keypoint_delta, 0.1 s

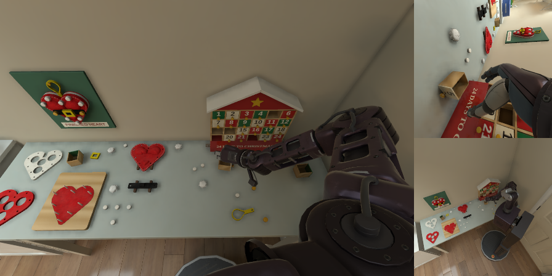R 88 642 414, 11 76 64, -99 0 17, 70, tips 12 -2 104, 20 80 105, 5 81 105, -8 34 55, -18 33 50. Base. Head -26 52. Camera 1522, 0 79 62, 100 0 0

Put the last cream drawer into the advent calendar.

R490517506504499499495499501t500500500i500500500m500500500r500500500l500500500 B500500500 E501500
